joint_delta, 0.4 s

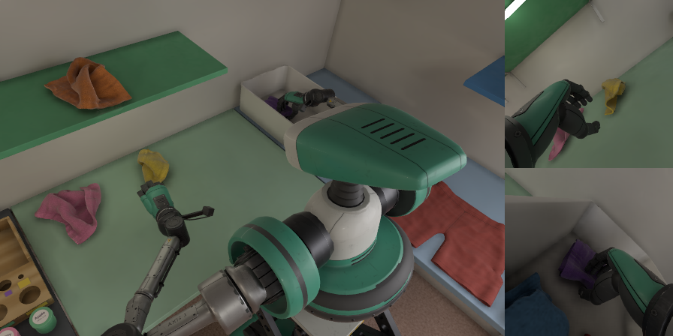R joints 52 60 -44 65 -96 34 161, 650 -478 34, 24 4 -97, 96 12 24, 36, tips 15 21 124, 21 72 125, 4 72 125, -13 73 122, -28 75 110. L joints 32 75 -51 132 -12 -43 86, 514 204 100, 56 -11 -82, -81 13 -57, 44, tips 15 -17 124, 21 -76 126, 4 -76 126, -13 -76 122, -28 -78 109. Torso joints 214. Base. Camera -160 515 1015, 48 -50 -72, -65 -76 9

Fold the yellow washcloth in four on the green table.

R505503497504493512510513t500492500i500509500m500508500r501509500l500509500 L500500500500500500500501t500500500i500500500m500500500r500500500l500500500 B500500500
